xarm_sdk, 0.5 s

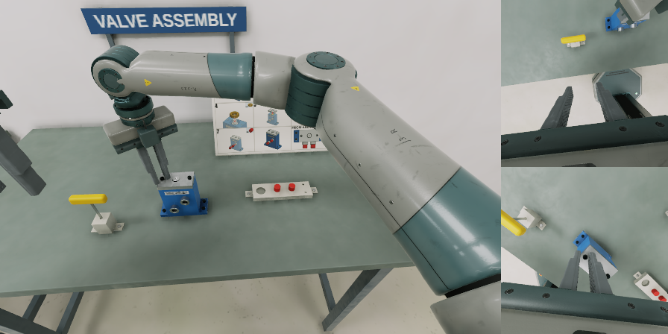R 566 176 140, 0 0 -100, 54 -84 0, 17. L 406 323 296, 0 0 -100, -2 -100 0, 48. Camera 138 -5 558, 72 -8 -69, -10 -99 0
right.set_servo_cartesian([566.4, 176.2, 140.1, -180.0, -0.1, 32.6])
right.set_gripper_position(116)
left.set_servo_cartesian([406.2, 322.9, 296.3, -180.0, 0.0, -1.4])
left.set_gripper_position(321)

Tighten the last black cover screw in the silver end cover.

right.set_servo_cartesian([566.4, 176.3, 139.8, -180.0, 0.0, 33.1])
right.set_gripper_position(19)
left.set_servo_cartesian([406.3, 322.8, 296.3, -180.0, 0.0, -1.4])
